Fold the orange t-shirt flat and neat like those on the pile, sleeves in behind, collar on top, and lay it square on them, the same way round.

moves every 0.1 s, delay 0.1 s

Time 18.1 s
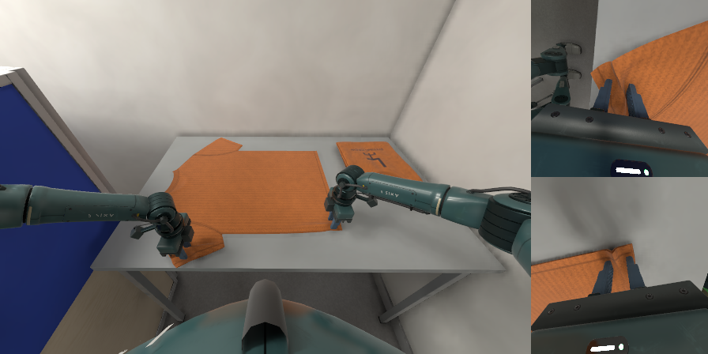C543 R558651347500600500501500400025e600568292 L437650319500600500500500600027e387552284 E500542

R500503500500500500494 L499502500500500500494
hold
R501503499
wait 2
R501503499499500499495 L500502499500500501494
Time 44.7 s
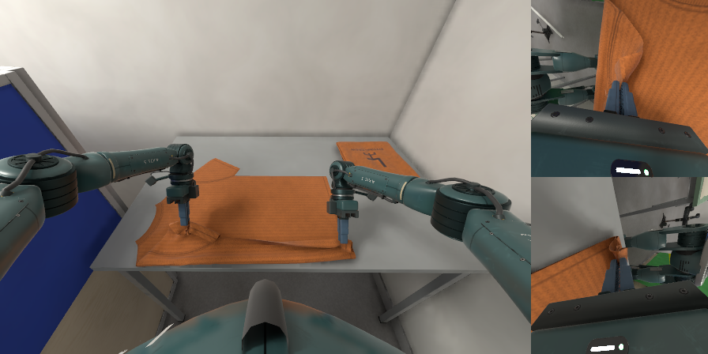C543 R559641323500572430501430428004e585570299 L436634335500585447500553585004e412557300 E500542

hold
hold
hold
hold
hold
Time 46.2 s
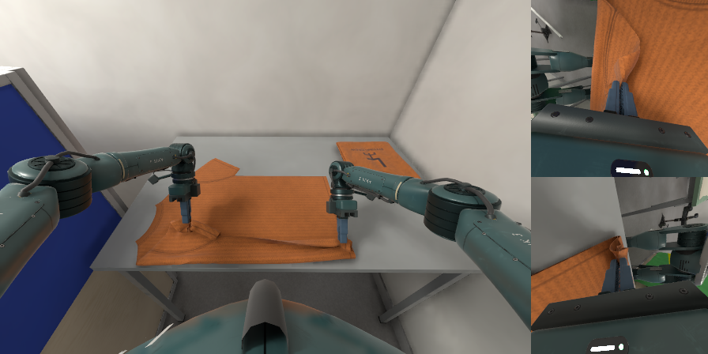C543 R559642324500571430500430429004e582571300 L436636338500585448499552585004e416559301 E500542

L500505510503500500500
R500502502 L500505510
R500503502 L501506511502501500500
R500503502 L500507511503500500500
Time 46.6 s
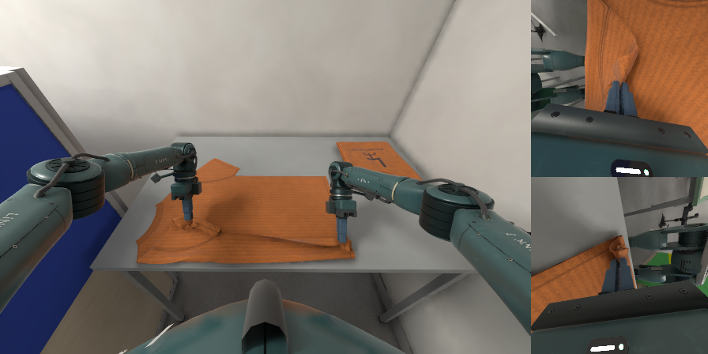C543 R559643325500571430500430429004e580572300 L436638343500587451500549587004e421561302 E500542

R500503502 L500508511503500501500
R500502502 L500508510503500500500
R500502502 L500508508503500500500
R500502502 L500507507
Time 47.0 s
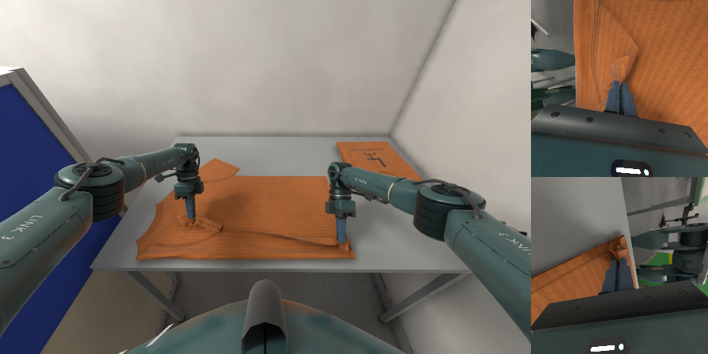C543 R559644326500571430500430429004e578572300 L436642347500589455499545589004e427564303 E500542

R500502501 L500506506502500500500
R500502501 L500505504
hold
hold
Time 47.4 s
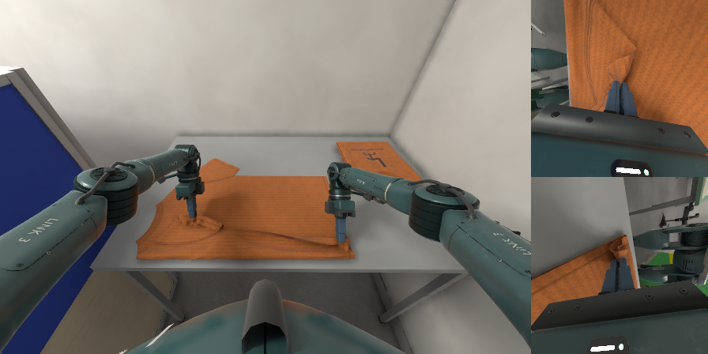C543 R559645327500571430500430429004e576573301 L436644349500590456499544590004e432566303 E500542

hold
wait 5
R500500500500500500510 L500500500500500500510
R500500500500500500508 L500500500500500500509
hold
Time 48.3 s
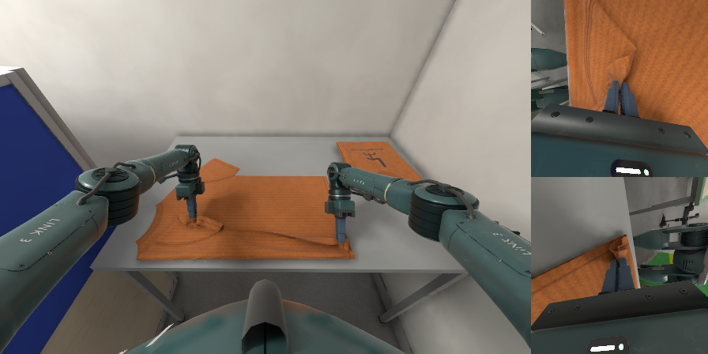C543 R559645327500571430500430429011e577573301 L436644349500590456499544590014e431566303 E500542

hold
R500500500500500500508 L500500500500500500510
hold
hold
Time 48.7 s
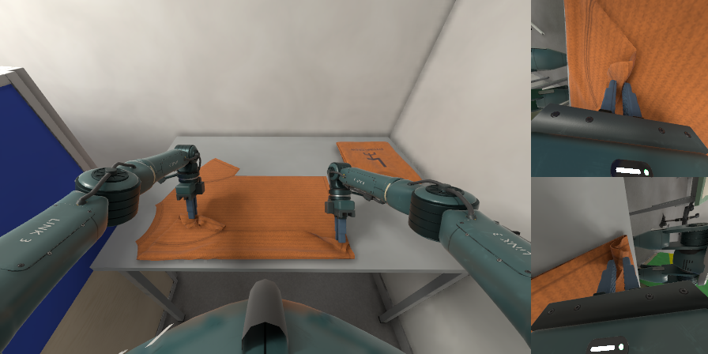C543 R559645327500571430500430429014e577573301 L436644349500590456499544590019e431566303 E500542

hold
R500500500500500500508 L500500500500500500508
hold
hold
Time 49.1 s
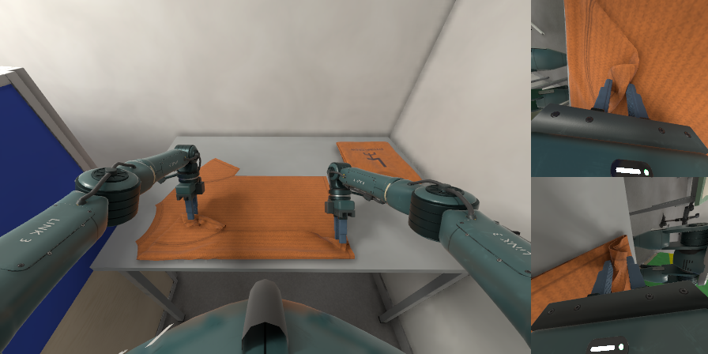C543 R559645327500571430500430429030e577573301 L436644349500590456499544590031e431566303 E500542

R500499503503500500500 L500500503502500500500
R500498507507500500503 L500500505504500500500
R501497509511500500500 L500499507506500500500
R500496510512500500500 L500498507507500500504
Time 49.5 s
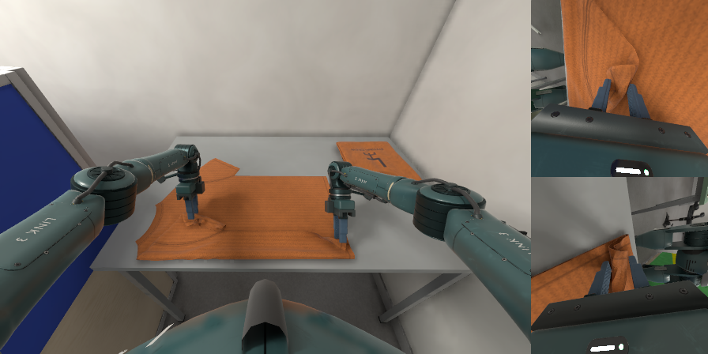C543 R559644329500576435501435424033e582570300 L436644350500592460499540592031e427564303 E500542

R500495511513500500500 L500496508507500500500
R500495512514500500503 L500496510508500500505
R500494513514500500500 L500495510509500500500
R500493513515500500500 L500493511509500500500
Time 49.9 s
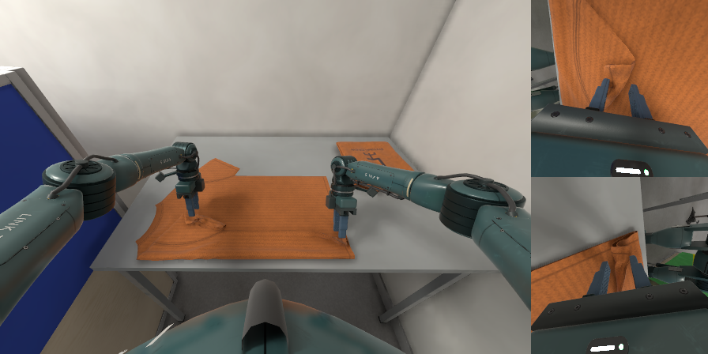C543 R559642333500587451501451413036e591566298 L436642354500596471499529596036e420560302 E500542

R500491512515500500500 L500492511509500500500
R500490512514500500500 L500490511509500500503
R500489512514500500500 L500488510509500500500
R500488512514500500503 L500487510509500500500e487484497
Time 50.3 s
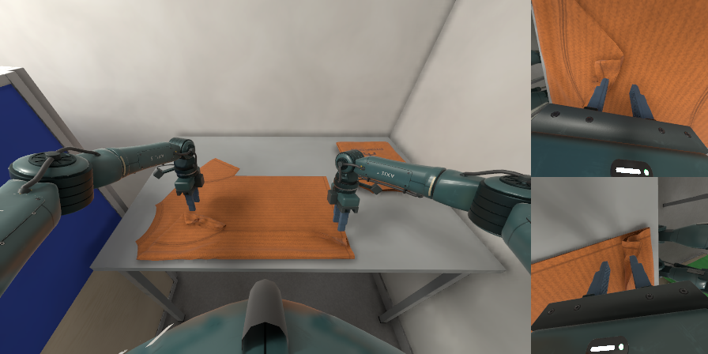C543 R559638339501596472501472404036e598561295 L436638359499599484499516599039e414555301 E500542

R501488511514500500500 L500487509508500499500
R500488511513500500504 L501487508507500499500
R500488510512500500500 L500488507506500500500
R500489508511500500500 L500489506506501500500
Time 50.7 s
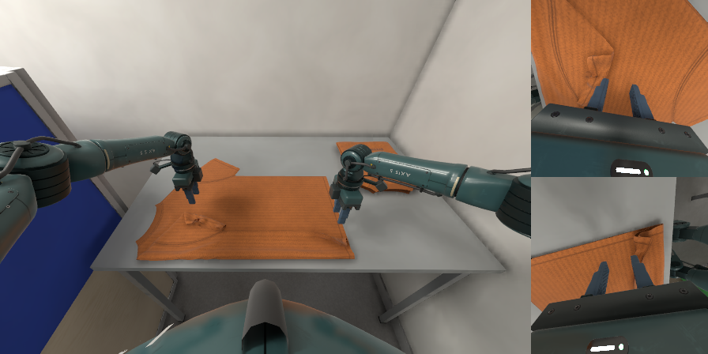C543 R559633344500600492501492400040e604558292 L436633362500600496499504600039e409550300 E500542

R501493505507500501500 L500493504504500500500
R500497502 L500497502
R500500501500500500500
hold
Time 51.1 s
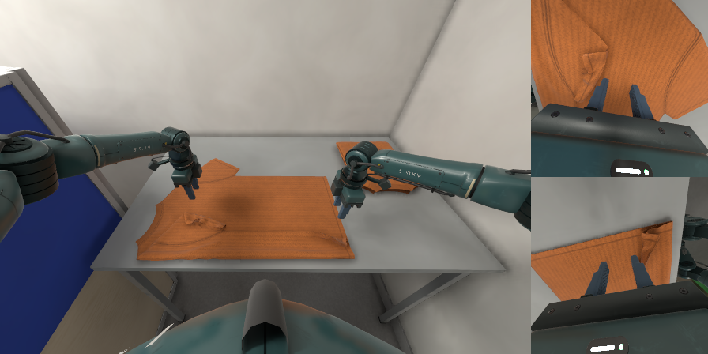C543 R559631346500600500501500400040e606557290 L436630364500600501500499600039e408549299 E500542

R500500499500500500497 L500500499500500500505
R500500494 L500500496500497500500
R501501488500500500495 L500501493500494500506
R501502484 L500501490500491500500
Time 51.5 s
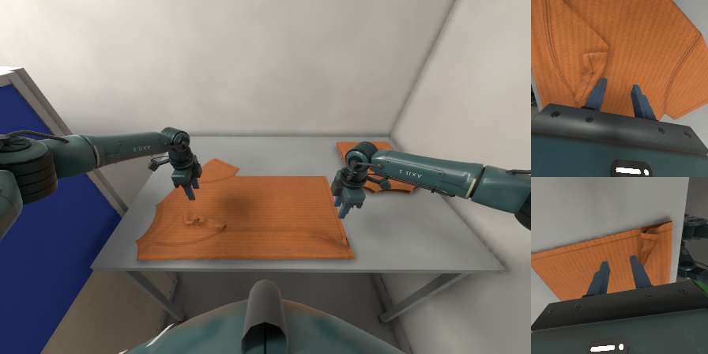C543 R559631345500600500501500400037e607557290 L436630363500600501498499600044e407548299 E500542

R502502482500500500495 L500501488500490500504
R502502481 L500502487500489500500
R502503480499500500494 L500503485500488500505
R501505480 L500504483500487500500
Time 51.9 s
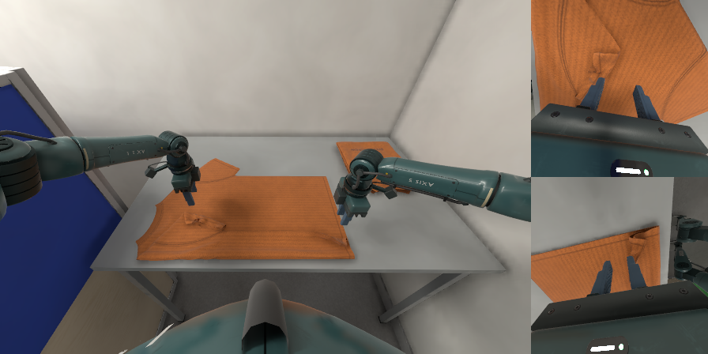C543 R560631337500600501501501400027e611557286 L436631358500600501483499599052e404547297 E500542

R501506481500500500494 L500504482500486500506
R501506482 L501505481500486500500
R501506483500500500495 L501506480500486499505
R501508485 L500507480500486500500
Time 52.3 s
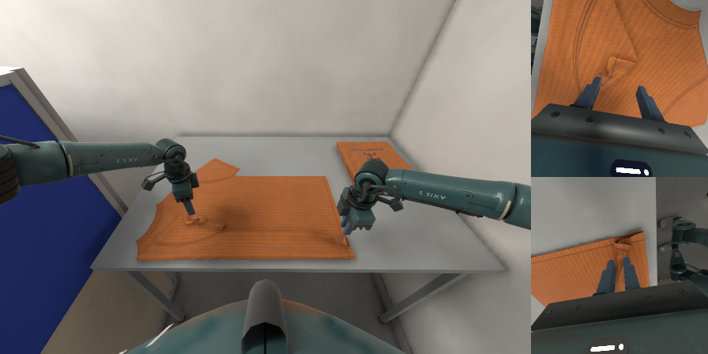C543 R560634328500600500501500400011e615557281 L436633349500600501461499592067e397546293 E500542

R500509486 L501508480500487500503
R501511488 L501509480500487500500e493498495
R501513490500500500496e502500498 L501510480499487499500
R500515491e500503499 L501513481500488499500
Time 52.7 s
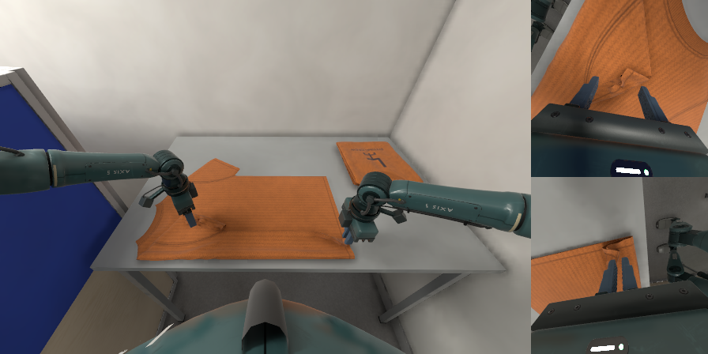C543 R561638322500600500501500400006e617558279 L437636341500600501443499582071e394545290 E500542

R500515493500500500495e499505499 L501518481500490500504
R500516494 L501519483500491500500
R500515495 L501518485500492500500
R500511500 L502515493499495500500
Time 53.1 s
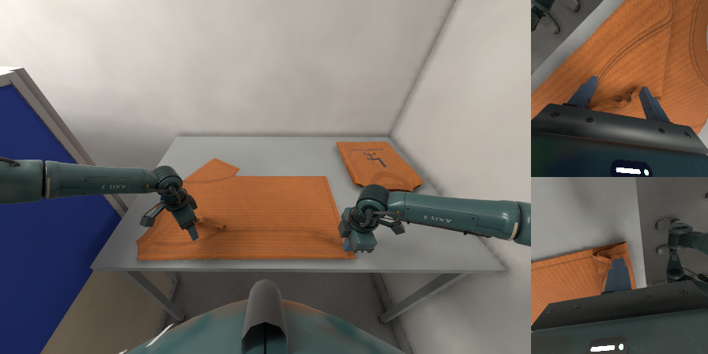C543 R561645319500600500501500400000e616561278 L437644333500600501431499573075e392548289 E500542

R500507506 L503511504
R500505511 L504507511
R500504512 L503503513
R500502513 L504501515
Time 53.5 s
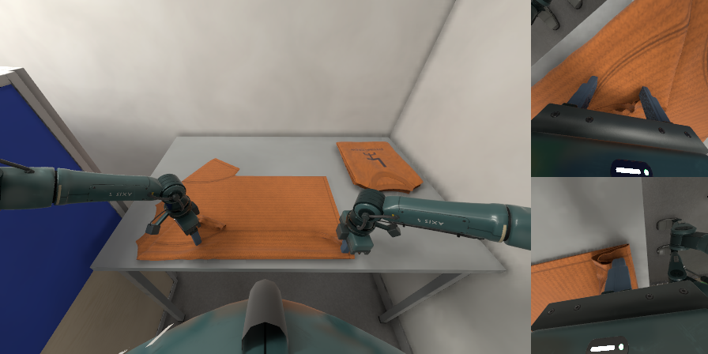C543 R561648321500600500501500400000e615562280 L438648334500600500429500571075e395550290 E500542

R500501514 L504501516
R500501515 L505500517
R500501516 L505499518
R500500517 L505499519
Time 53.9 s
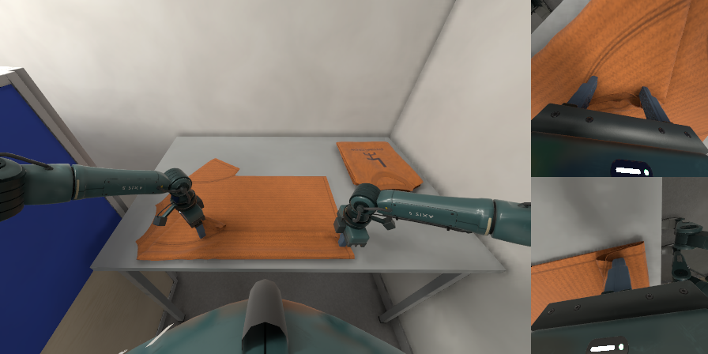C543 R561649328500600500501500400000e612563283 L440648342500600500429500571075e400553294 E500542

R500500517 L505500519
R500500517 L505500520
R500500517 L505500520
R500500517 L505500520
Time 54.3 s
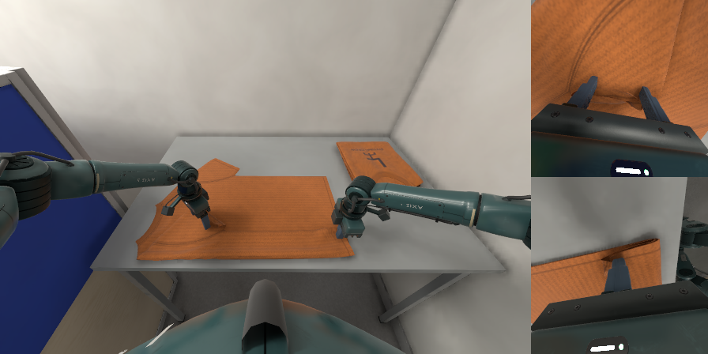C543 R561649335500600500501500400000e609564286 L442648349500600500429500571075e405554297 E500542

R500500517 L505500520
R500500516 L505500519
R500500515 L505500519
R500500514 L504500518
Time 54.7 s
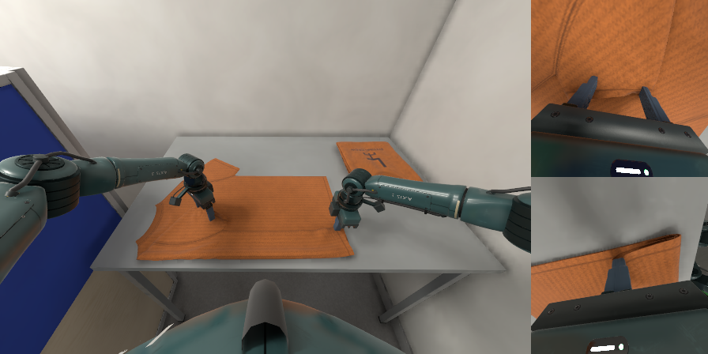C543 R561649343500600500501500400000e604565290 L445648359500600500429500571075e415558301 E500542

R500500513 L504500517
R501500512 L504500516
R500499511500500500510 L504500514501500500497
R500497510500500500508 L501497513501503500500
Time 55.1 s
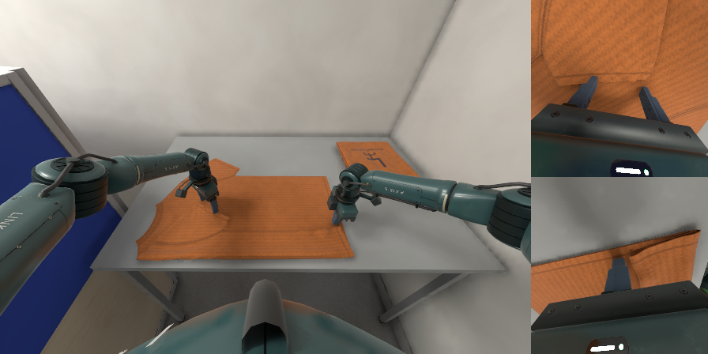C543 R561649348500600500501500400000e600565292 L446648366500600500429500571075e423561303 E500542

R500493510500500500512 L498492514500508500492
R500491511 L496489512500512500500
R500489511500500500509 L495489508500513501493
R499488511 L494488506500514501500
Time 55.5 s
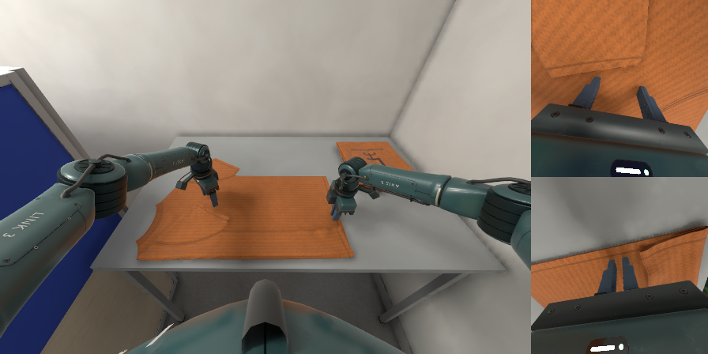C543 R561646353500600500501500400016e598564294 L445645371500600500439500579062e428561304 E500542

R499487512500500500506 L494487505500515500493
R499487512 L493486504500515500500
R500486512500500500505 L492487503500515500494
R499486511 L493487502500515500500
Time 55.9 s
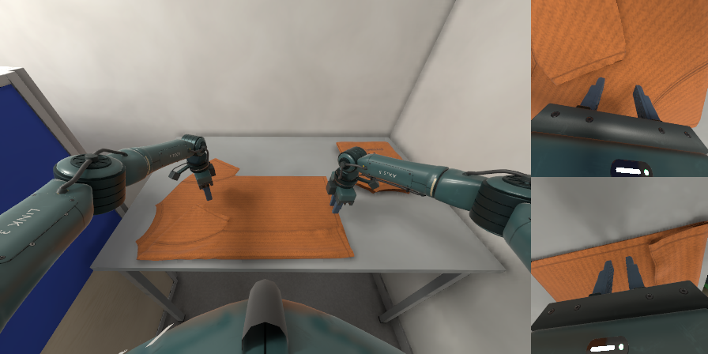C543 R560640358500600500501500400027e595562297 L443639373500600500458500591047e426559304 E500542

R499486510500500500504 L494487501500514500495
R499487509 L494488501500513500500
R498488508 L495490501500511500500
R499493505 L496493500500507500500
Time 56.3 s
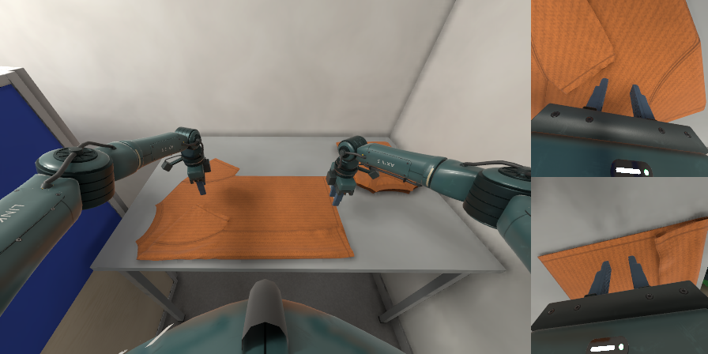C543 R560635362500600500501500400032e593560298 L440634374500600500476500597040e424556304 E500542

hold
R500500500 L500500500
hold
hold
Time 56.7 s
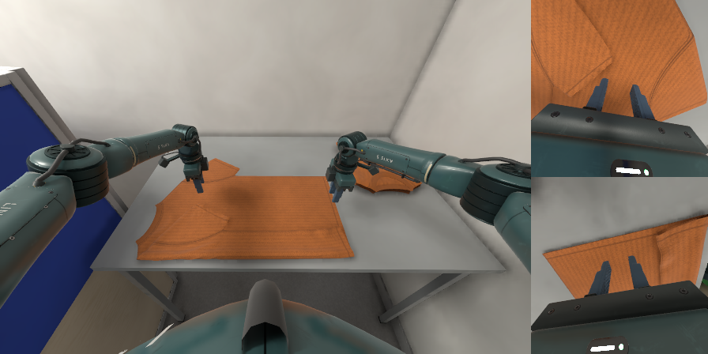C543 R559633363500600500501500400032e592559299 L439633374500600500482499598040e423555304 E500542

B507500500
B521499500
B536498500
B544498500
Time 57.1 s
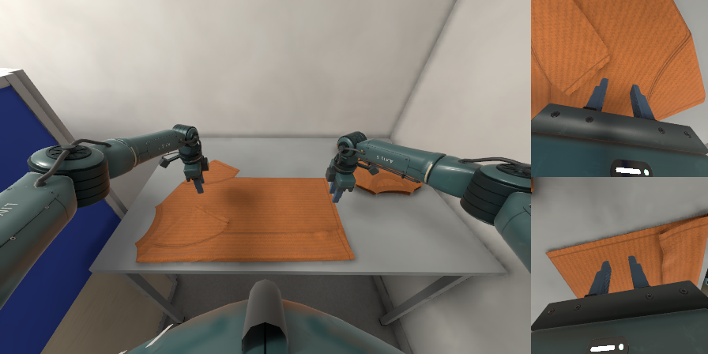C543 R560633364500600500501500400032e593559302 L439632374500600501482499598040e423555307 E500542

B542498500
B531498500
B514499500
B502500500
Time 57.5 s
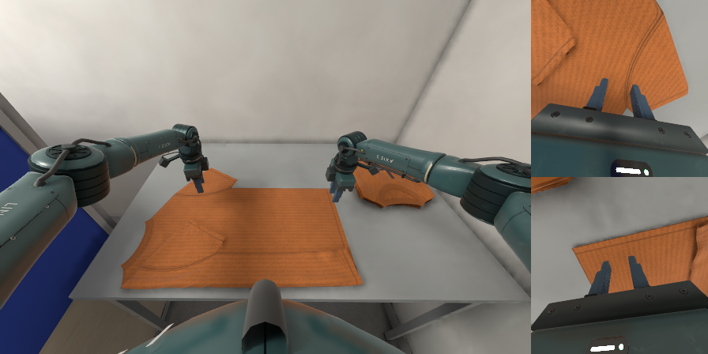C543 R559634363500600499501499400032e593559298 L439633374500600500482500598040e423555303 E500542

B499500500
B501500500
B503500500
B504500500
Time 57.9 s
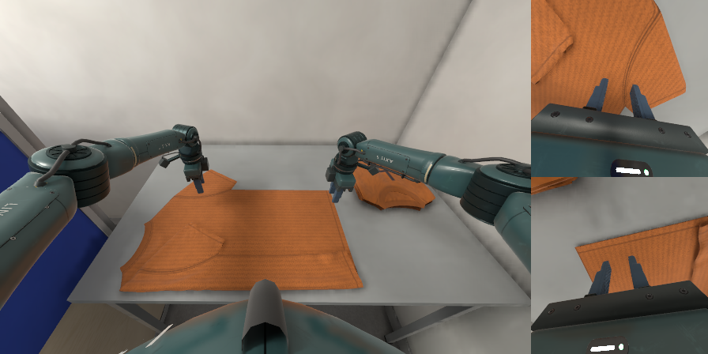C543 R559633363500600500501500400032e593559299 L439633374500600500482500598040e423555304 E500542

B505500500
B506500500
B507499500
B508499500
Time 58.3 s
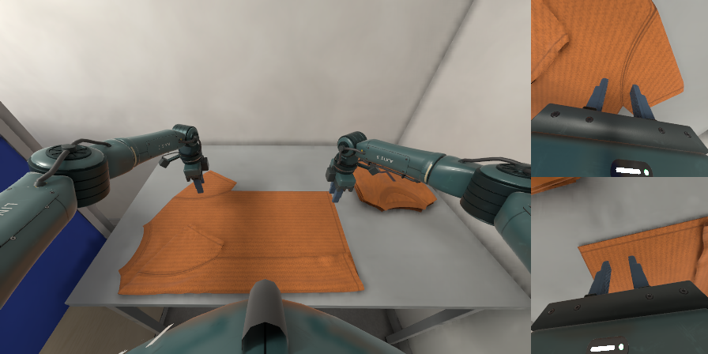C543 R559633363500600500501500400032e593559299 L439633374500600500482500598040e423555304 E500542

B508499500
B508500500
B509500500
B510500500
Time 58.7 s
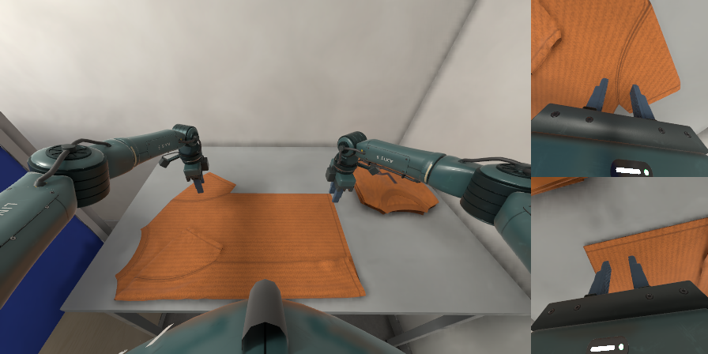C543 R559633363500600500501500400032e593559299 L439633374500600500482500598040e423555305 E500542

B510499500
B510499500
B510499500
B511500500
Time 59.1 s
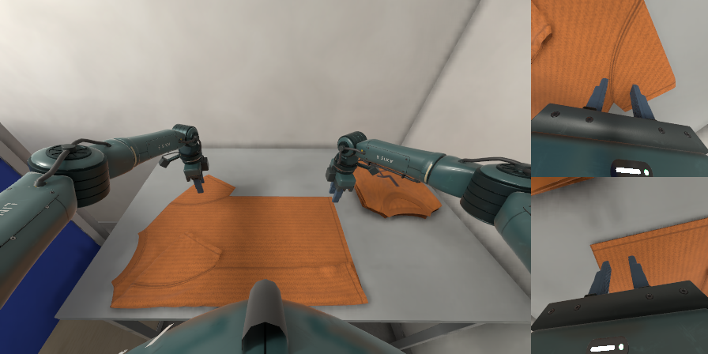C543 R559633363500600500501500400032e593559299 L439633374500600500482500598040e423555304 E500542

B511500500
B511500500
B511499500
B510499500
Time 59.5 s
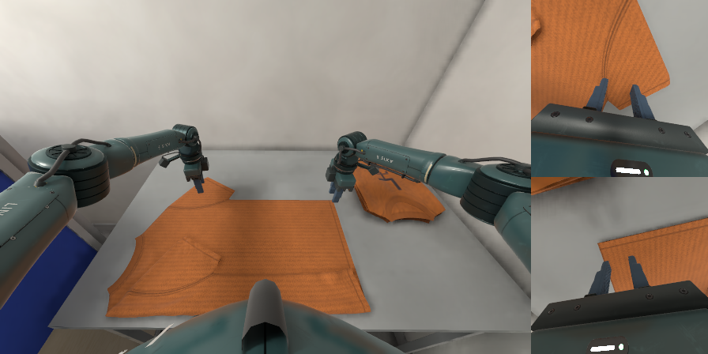C543 R560633363500600500501500400032e593559299 L439633374500600500482500598040e423555305 E500542

B510499500
B510500500
B510500500
B509500500
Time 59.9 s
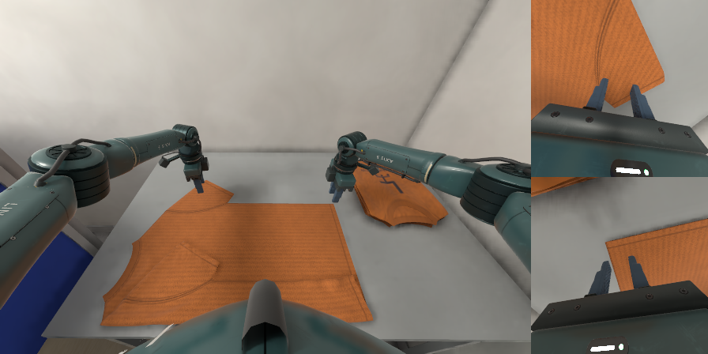C543 R559633363500600500501500400032e593559299 L439633374500600500482500598040e423555304 E500542

B508499500
B508499500
B507500500
B506500500
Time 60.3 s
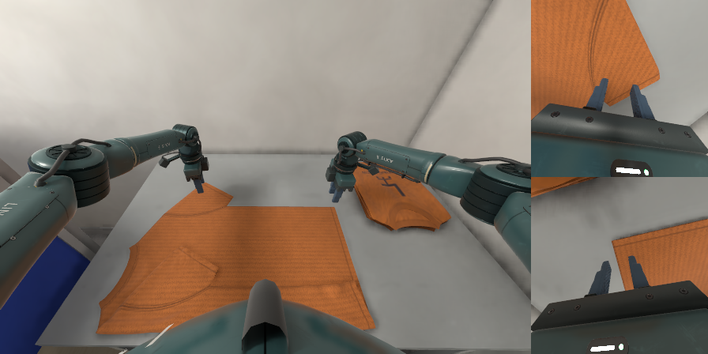C543 R559633363500600500501500400032e592559299 L439633374500600500482500598040e423555304 E500542

B505500500
B505499500
B504500500
B503500500
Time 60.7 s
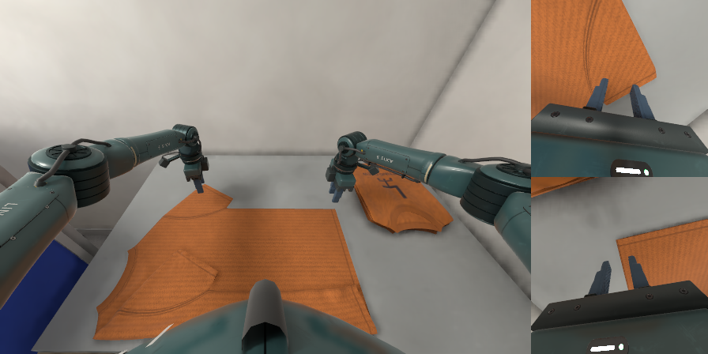C543 R559633363500600500501500400032e593559299 L439633374500600500482500598040e423555304 E500542

B502500500
hold
hold
hold
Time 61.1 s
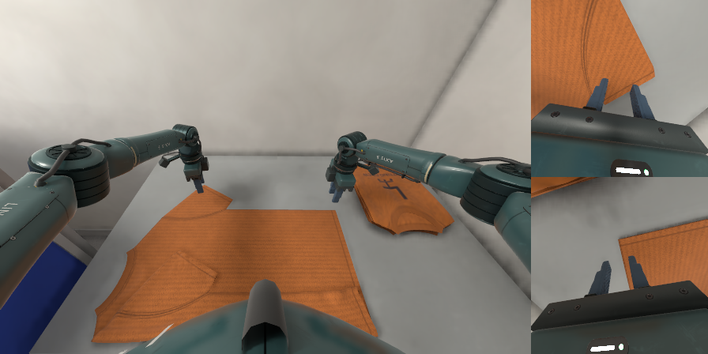C543 R559633363500600500501500400032e593559299 L439633374500600500482500598040e423555304 E500542

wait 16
B500500498
B500500493
B500500489
B500500487
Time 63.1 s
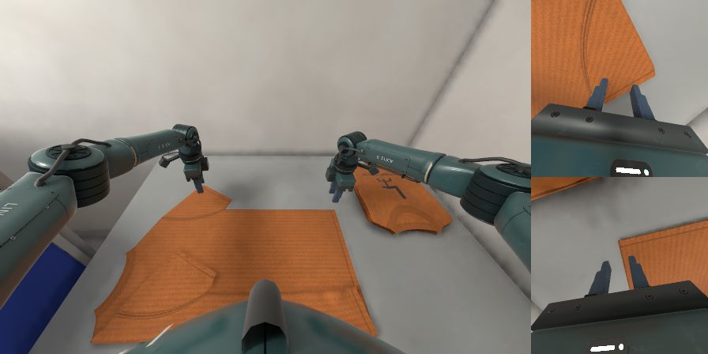C543 R560633363500600500501500400032e593559298 L439633374500600500482500598040e423555304 E500542

B500500489
B500500493
hold
hold
